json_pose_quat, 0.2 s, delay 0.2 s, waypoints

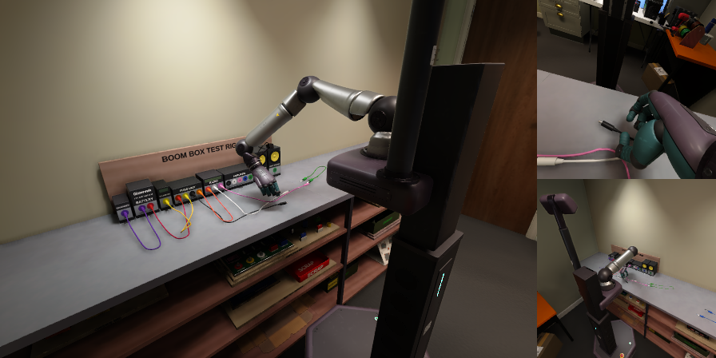R 449 123 53, -4 -34 -94, -98 18 -2, 10, tips 17 29 106, 18 64 108, 7 43 74, -10 41 66, -22 39 60. Base. Camera -310 692 515, 75 -53 -38, -59 -81 -3
{"arm": {"position": [0.449, 0.123, 0.053], "rotation": [0.128, 0.628, -0.758, 0.119], "gripper": 0.010, "thumb": [0.017, 0.029, 0.106], "index": [0.018, 0.064, 0.108], "middle": [0.007, 0.043, 0.074], "ring": [-0.010, 0.041, 0.066], "little": [-0.022, 0.039, 0.060]}, "base": [0.000, 0.000, 0.000]}

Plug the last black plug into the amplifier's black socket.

{"arm": {"position": [0.441, 0.120, 0.028], "rotation": [0.136, 0.610, -0.773, 0.110], "gripper": 0.011, "index": [0.017, 0.064, 0.108], "middle": [0.007, 0.044, 0.074]}, "base": [0.000, -0.001, 0.000]}
